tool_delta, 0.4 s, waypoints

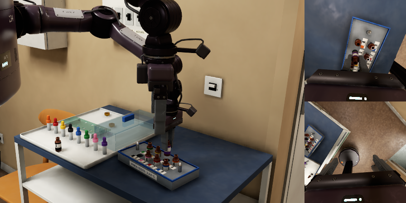R 17 265 699, 0 100 0, 5 0 -100, 110. L 63 529 1119, 0 100 0, -61 0 -79, 22. Base. Camera 620, 1 31 95, 100 -2 0

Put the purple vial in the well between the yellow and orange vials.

R500500500500500500500 L499499502500500500478 B500500500
